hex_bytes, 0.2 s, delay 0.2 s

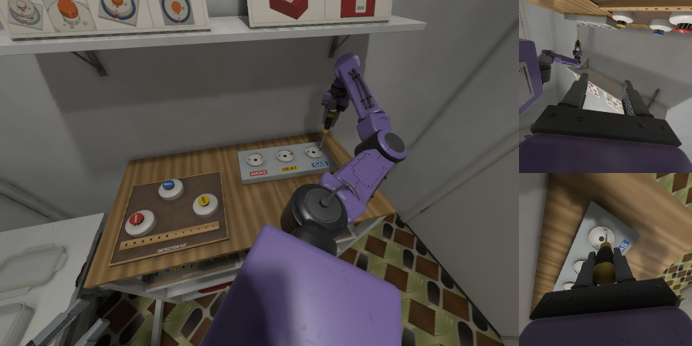R 302 425 663, 0 100 0, 79 0 -61, 30. L -344 453 10, 46 6 89, -89 1 46, 60. Base. Head -62 49. Camera 646, 0 76 65, 100 0 0

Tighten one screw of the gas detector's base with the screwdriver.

6976BD7FF800800800C838008008008008008005B8800800800800800
